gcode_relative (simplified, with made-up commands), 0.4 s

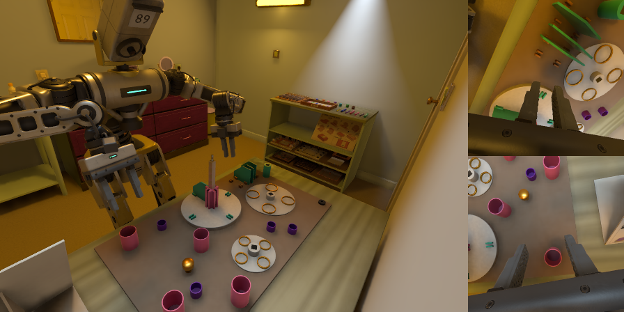R 427 -250 192, 42 1 -91, 2 -100 0, 53. L 402 185 145, 25 -2 -97, 93 26 24, 18. Base. Camera 883 -454 547, -52 72 -46, 79 61 6

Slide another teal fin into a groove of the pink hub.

T2 G91 G1 X12.4 Y50.6 Z-4.4 A-5.2 B6.4 C30.8 S18.5
